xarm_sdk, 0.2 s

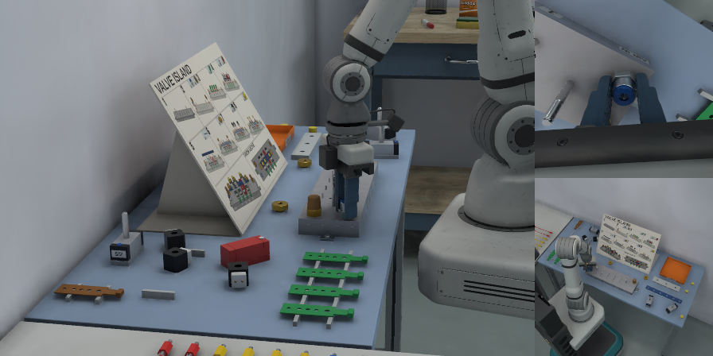R 301 159 45, 0 0 -100, -71 70 0, 23. Camera -178 1516 566, 40 -86 -31, -91 -41 -2
arm.set_servo_cartesian([301.1, 159.5, 45.4, 180.0, -0.1, -134.7])
arm.set_gripper_position(179)

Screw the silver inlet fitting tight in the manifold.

arm.set_servo_cartesian([301.0, 159.5, 45.3, 180.0, 0.0, -135.0])
arm.set_gripper_position(1)
